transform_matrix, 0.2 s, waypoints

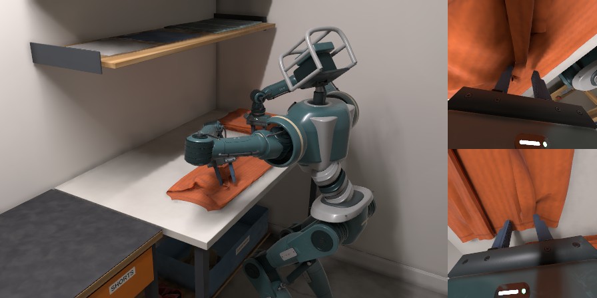R 427 -197 823, -7 -1 -100, 98 18 -7, 45. L 245 261 833, -31 -6 -95, -74 -61 28, 40. Base. Camera -706 1413 1595, 59 -70 -39, -76 -65 1
right matrix: -0.176 0.982 -0.069 0.427 0.984 0.175 -0.015 -0.197 -0.002 -0.071 -0.998 0.823; gripper: 0.045
left matrix: 0.597 -0.742 -0.305 0.245 -0.789 -0.611 -0.058 0.261 -0.143 0.275 -0.951 0.833; gripper: 0.040
base: 0.000 0.000 0.000

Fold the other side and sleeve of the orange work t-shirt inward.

right matrix: -0.176 0.980 -0.087 0.402 0.984 0.175 -0.020 -0.202 -0.004 -0.090 -0.996 0.823
left matrix: 0.584 -0.717 -0.380 0.229 -0.792 -0.606 -0.074 0.248 -0.177 0.344 -0.922 0.834
base: 0.001 0.000 -0.001
